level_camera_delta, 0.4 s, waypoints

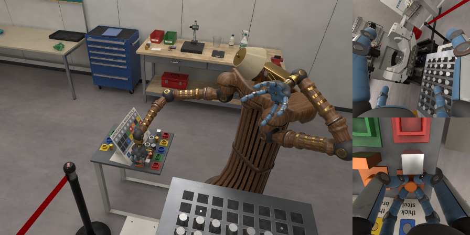R -238 1541 1423, 0 100 0, -84 0 -54, 26, tips 0 -23 179, 22 0 179, 0 22 179, -23 0 179. L 427 691 1013, -78 28 -56, -52 22 83, 195, tips 0 110 179, 110 0 179, 0 -110 179, -110 0 179. Base. Camera 2346, 2 61 79, 100 -3 0

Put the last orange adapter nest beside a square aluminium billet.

R501496499500500500508t500495500i506500500m500505500r495500500 L499500500 B500500500
